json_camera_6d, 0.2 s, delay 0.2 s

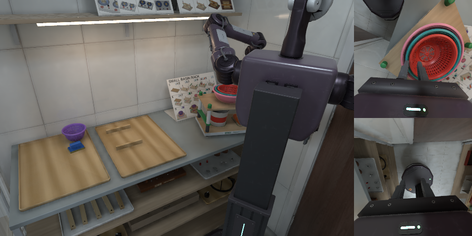R 633 110 1213, -2 88 48, 55 41 -73, 42. L 403 -198 1449, -11 84 53, -80 -40 46, 22. Base. Camera 823, 2 -88 -48
{"right": {"position": [0.633, 0.110, 1.213], "rotation": [0.833, -0.252, 0.492, 0.552, 0.406, -0.728], "gripper": 0.042}, "left": {"position": [0.403, -0.198, 1.449], "rotation": [-0.594, 0.372, -0.713, -0.796, -0.398, 0.456], "gripper": 0.022}, "base": [0.000, 0.000, 0.000]}

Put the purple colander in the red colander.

{"right": {"position": [0.633, 0.110, 1.213], "rotation": [0.833, -0.252, 0.492, 0.552, 0.406, -0.728], "gripper": 0.042}, "left": {"position": [0.403, -0.202, 1.447], "rotation": [-0.594, 0.371, -0.714, -0.796, -0.399, 0.455], "gripper": 0.022}, "base": [0.000, 0.000, 0.000]}
